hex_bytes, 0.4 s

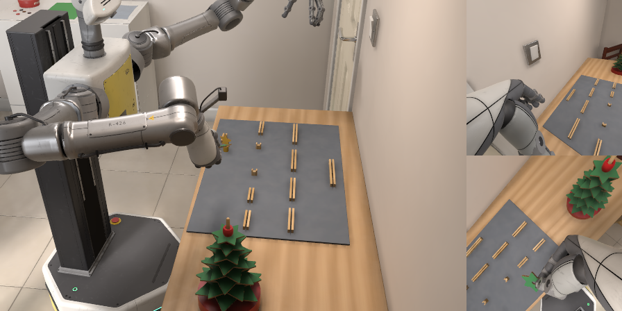R -45 656 1028, 15 52 84, 21 82 -54, 0, tips 18 45 134, 18 58 136, 7 48 68, -11 46 60. L 214 543 1655, -28 90 -32, -74 0 67, 104, tips 9 10 133, 25 -112 135, 6 -113 135, -11 -113 131. Base. Camera 893, 0 55 83, 100 1 0

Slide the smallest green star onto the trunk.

87FA1D30D922B2AA9EFF37F38008008008008008008008008008008008037FD801800800800000800800800800800800800800800800800800800800800
